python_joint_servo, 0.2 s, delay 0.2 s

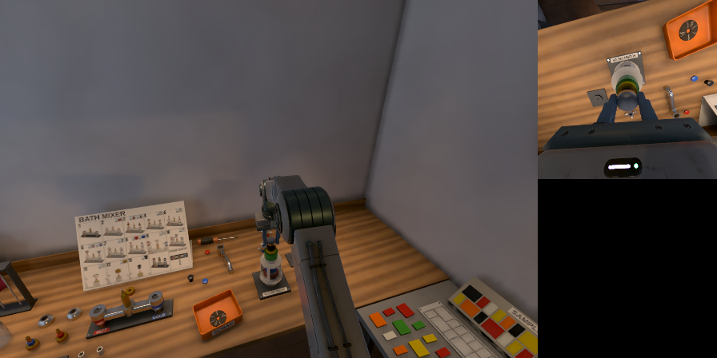R joints -2 47 -2 70 2 61 -1, 693 12 227, 2 0 -100, -1 100 0, 36. Torso joints 595. Base. Camera 10 135 839, 88 -15 -45, -16 -99 0
arm.servo_j([-0.039, 0.826, -0.038, 1.230, 0.036, 1.072, -0.017])
arm.gripper.move(0.036)
torso.move(0.595)
base.move(0.000, 0.000, 0.000)

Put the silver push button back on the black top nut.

arm.servo_j([-0.040, 0.840, -0.038, 1.231, 0.035, 1.066, -0.016])
arm.gripper.move(0.026)
torso.move(0.594)
